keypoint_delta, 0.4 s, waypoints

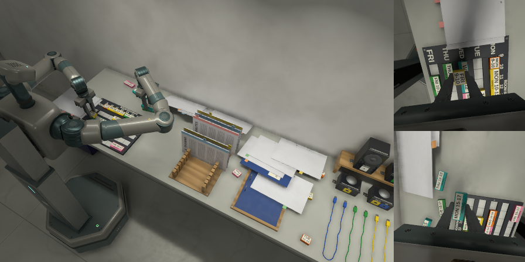R -296 1240 1224, 1 100 0, -48 0 -88, 35. L -671 1298 1204, 0 100 1, 47 -1 88, 35. Base. Camera 1387, 1 77 63, 100 -2 0

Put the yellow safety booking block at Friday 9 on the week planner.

R490500505494500491504500508 L482501461481500468514500530 B500500500
